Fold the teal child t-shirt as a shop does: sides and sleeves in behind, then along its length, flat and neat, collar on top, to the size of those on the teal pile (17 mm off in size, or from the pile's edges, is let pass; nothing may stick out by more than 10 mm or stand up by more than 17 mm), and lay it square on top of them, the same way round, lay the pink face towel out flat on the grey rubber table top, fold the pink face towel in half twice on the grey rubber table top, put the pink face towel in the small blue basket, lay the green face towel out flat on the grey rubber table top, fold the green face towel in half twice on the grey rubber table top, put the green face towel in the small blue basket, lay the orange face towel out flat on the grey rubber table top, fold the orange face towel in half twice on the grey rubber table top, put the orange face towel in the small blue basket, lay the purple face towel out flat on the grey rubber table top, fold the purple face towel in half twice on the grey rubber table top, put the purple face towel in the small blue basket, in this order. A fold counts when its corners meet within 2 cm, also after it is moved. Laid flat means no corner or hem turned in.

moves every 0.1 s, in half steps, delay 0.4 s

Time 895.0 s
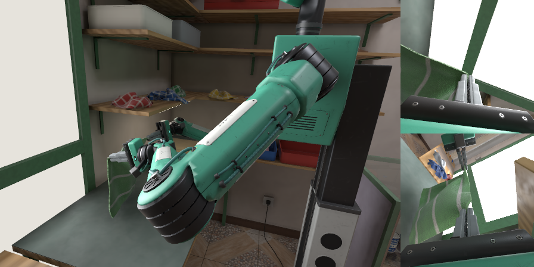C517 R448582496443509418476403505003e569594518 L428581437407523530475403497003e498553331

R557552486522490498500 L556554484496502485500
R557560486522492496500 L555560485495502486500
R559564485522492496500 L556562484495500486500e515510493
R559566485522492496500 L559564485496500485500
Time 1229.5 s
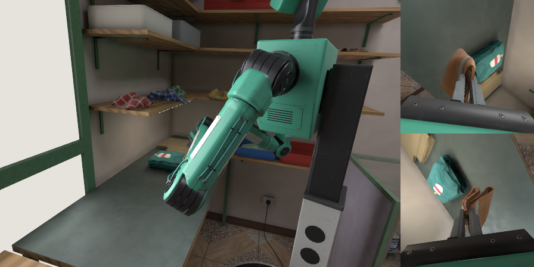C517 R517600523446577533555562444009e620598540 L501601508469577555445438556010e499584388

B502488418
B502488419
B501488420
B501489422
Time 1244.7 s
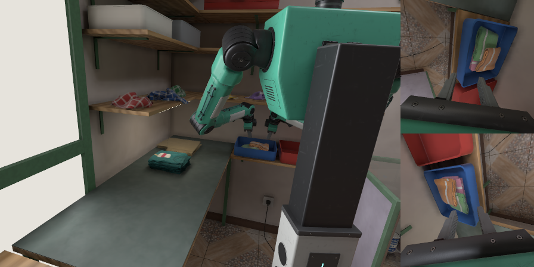C517 R617596588502581559475557422041e680569490 L592597596532581549524443579043e512561500

Le521506494
hold
hold
hold
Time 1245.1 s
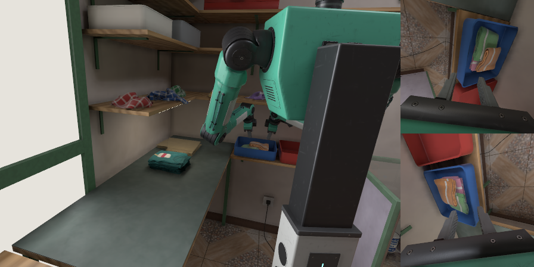C517 R617596588502581559475557422041e680569490 L592597596532581549525443578043e525569491

hold
Re520482522
R499496498e544462544
Re551450552
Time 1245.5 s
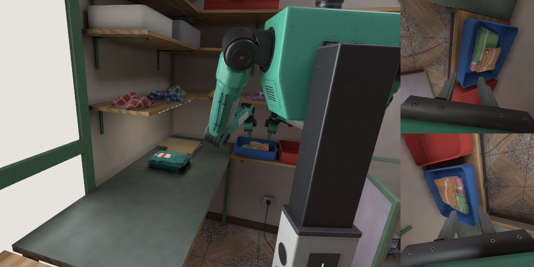C517 R617596588502581559475557422041e680569490 L592597596532581549525443578043e528570490

Re546444553
R502498499e542442551
Re537440550
Re529438551
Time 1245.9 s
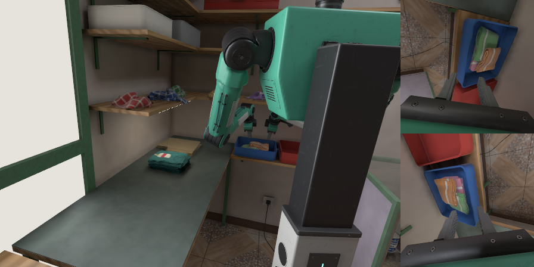C517 R617596588503581559475558422041e685565494 L592597596532581549524443578043e528571490

R499496498e524436550
Re520434548
Re511452534
R500498497500500500500
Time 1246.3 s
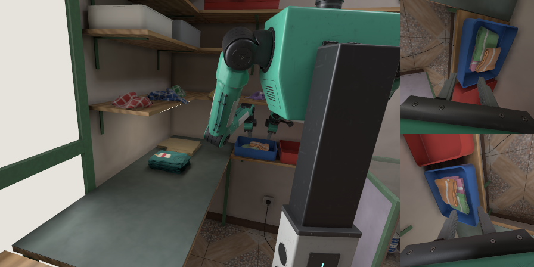C517 R617596588503581559476557422041e694553505 L592597596532581549524443578043e528570490

hold
hold
hold
R495488491506502501500 L485488491506496498500
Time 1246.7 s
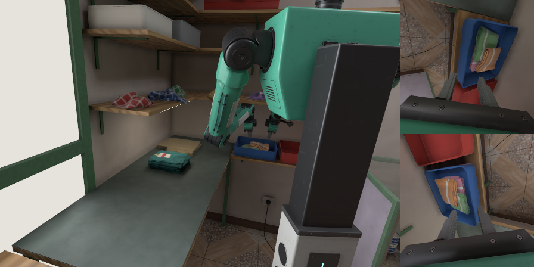C517 R617596588503581559476557422041e699540514 L592597596532581549524443578043e528571490

R492476481512504499500 L469474486512492496497
R489462470518506496500 L454462480519488492500
R487452467522506496500 L444450477524486489500
R489444476524506494500 L441442480525486490500
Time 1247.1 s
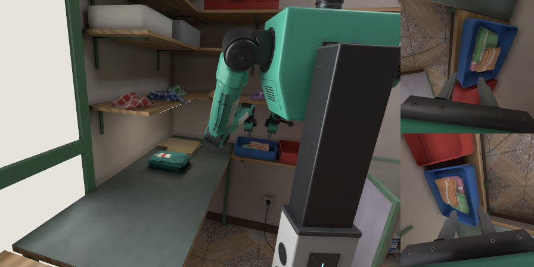C517 R617596588503581559476557422041e699540514 L592597596532581549524443578043e528571490

R491438489522506496503e491490512 L442436484524488492500e469512453
R490430500516506498500 L444432490519492492500
R488422504510506497500 L444428493516496495500
R483414508509504495500 L445420495516498495500
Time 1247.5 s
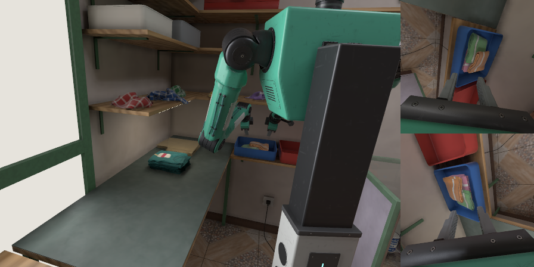C517 R615589582506573568474567430041e699542513 L583589592531572562515432572040e520575480

R479404509509504498500 L442414494516498495500
R476402511509504498500e471464535 L444412496515498496500e466488501
R475404514508504497500e468460537 L448412498515498496497
R475410517504506499500e461464535 L452414500512498496500
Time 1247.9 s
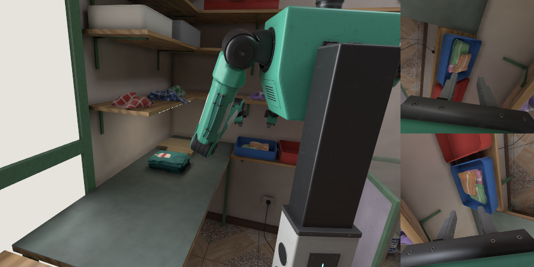C517 R613574582511564576473575440044e697539516 L571575590531560574507421561040e512576473

R476418521501508502500e457466533 L453418501510498497500
R476424531496512501500 L454420503509498498500
R475426542492514503500 L457422503506498498500
R473428554491514505500 L460422504506498498500
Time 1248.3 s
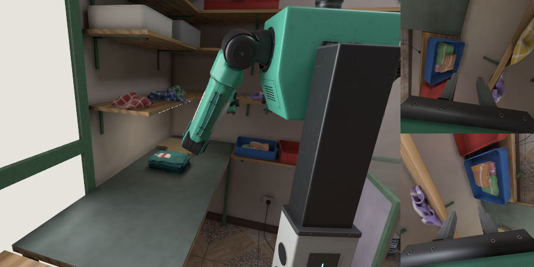C517 R608554585515559580473580446044e691531523 L559556589532550581503414552037e503573472

R475434560491512505500 L462426504506500498500
R481448550492510503500 L471440502504500499500
R489464534497508502500 L483458501504500499500e494488518
R497482515498504501500 L494478499e503496510
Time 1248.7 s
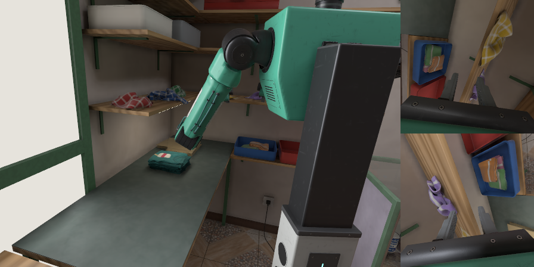C517 R603537592520561576467578446044e681524531 L549539590531544584501411546037e496569476

R502494503
L503496498
R503498498
hold
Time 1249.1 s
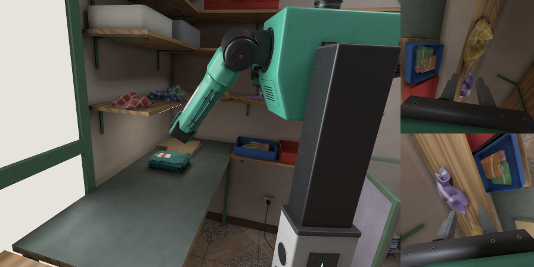C517 R598526604525566571461574445044e669516535 L542526591532541586499410543037e491564481

hold
hold
L505498496
hold
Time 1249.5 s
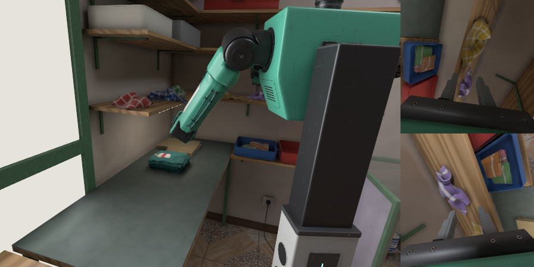C517 R598525604525566570461573445044e669515536 L542525591532540586499410543037e491564481

hold
hold
R505502516494498502500
R508506537488498504497
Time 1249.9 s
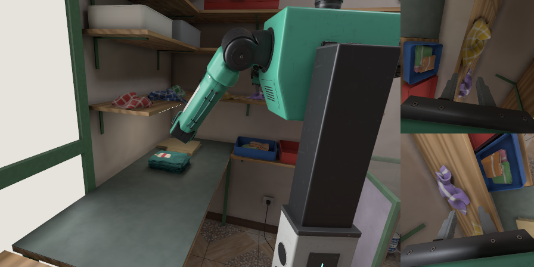C517 R598525604525566571461574445044e669515536 L542525591532540586499410543037e491564481

R513510553481498508500
R514514560476496508500
R516518556476496508500
R516520546479496509500
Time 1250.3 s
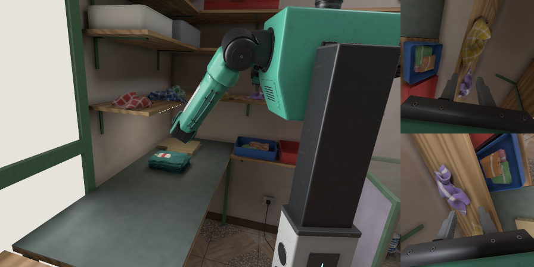C517 R598526607524569569461571442042e668515536 L542525591532540586499410543037e491564481

R514522537482498509500
R512524531486498508497
R509520521489498506497
R506514511494498505500
